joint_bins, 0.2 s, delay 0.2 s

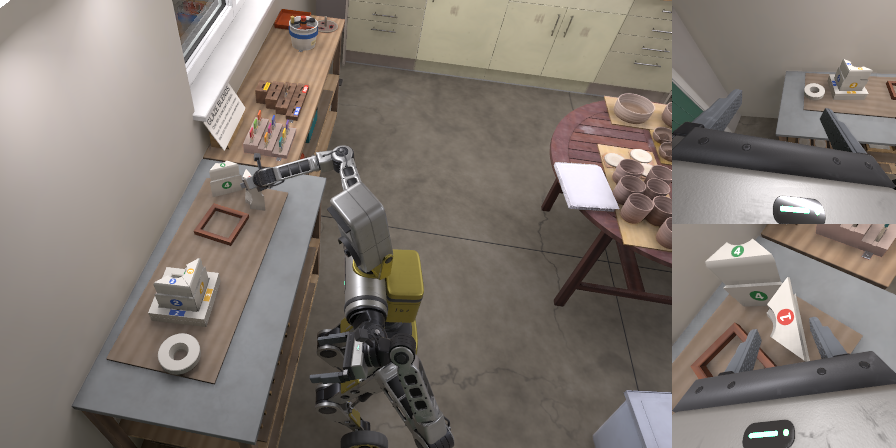R joints 113 81 -123 96 -133 68 83, 477 -582 163, 41 -58 -71, -82 -57 0, 69. L joints 112 126 -23 141 -52 85 12, 184 335 462, 93 -4 -36, -14 -96 -25, 110. Torso joints 374. Base. Camera 193 892 1613, -3 -66 -75, -100 0 4

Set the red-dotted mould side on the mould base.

123 125 127 122 127 121 130 159 128 128 128 128 128 128 128 255 128 128 128 128
